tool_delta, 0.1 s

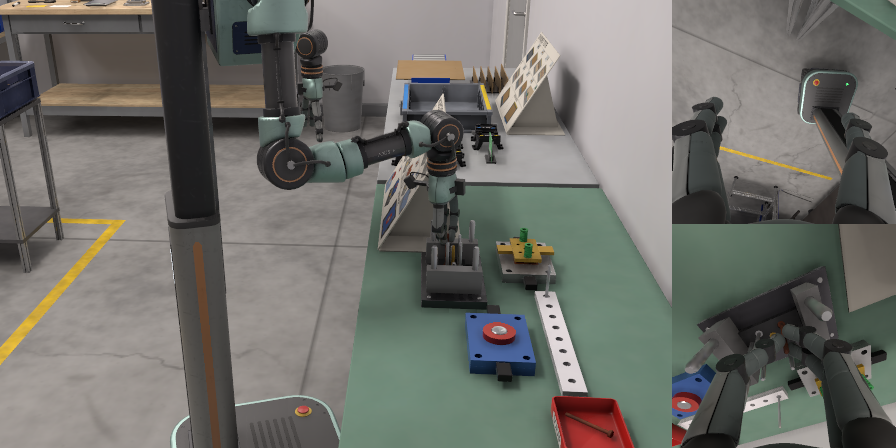R 216 685 1480, 7 100 4, 42 -7 90, 0, tips 0 -7 146, 12 6 147, -12 9 147. L -72 629 2080, 0 100 0, 24 0 -97, 126, tips 0 75 145, 12 -74 147, -12 -74 147. Base. Camera 783, -1 40 91, 100 2 0

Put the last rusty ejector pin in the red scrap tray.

R500500500t500503498i500500499m500497499 L500500500 B500500500
